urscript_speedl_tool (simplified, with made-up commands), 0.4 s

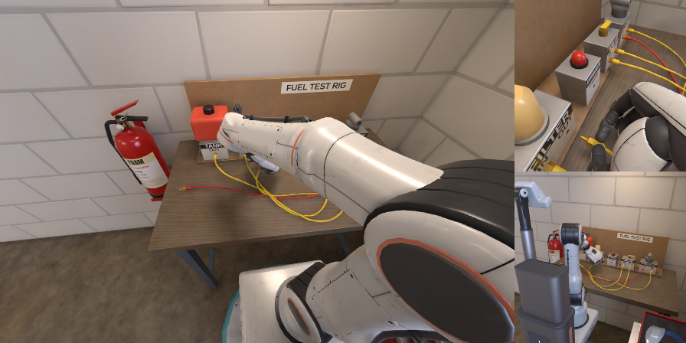R 10 503 529, -25 87 41, 96 20 18, 0, tips 25 52 155, 27 77 158, 9 64 88, -14 62 78, -32 60 72. Base. Camera 1408, 0 73 68, 100 0 0

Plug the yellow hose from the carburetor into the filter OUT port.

speedl(in_tool([0.019, 0.004, 0.008, -0.02, -0.30, 0.10]), a=5)
rq_move(255)
set_thumb([0.000, 0.000, 0.000])
set_index([0.001, -0.003, -0.001])
set_middle([0.000, 0.000, 0.000])
set_ring([0.000, 0.000, 0.000])
set_little([0.000, 0.000, 0.000])
set_base([0.000, 0.000, 0.000])
